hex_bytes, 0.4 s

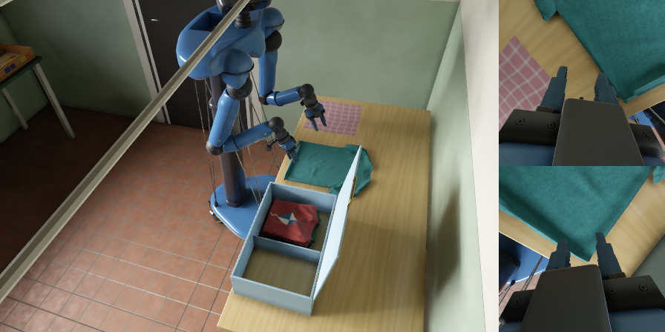R 134 1361 1423, 37 93 -9, 44 -26 -86, 39. L 297 1344 1647, 34 93 -16, -89 26 -38, 42. Base. Camera 1469, -5 70 71, 100 7 0

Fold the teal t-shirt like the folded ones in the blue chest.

9567AB8148557D2B208CC93F5C68827DD77B4AE8D9800800800
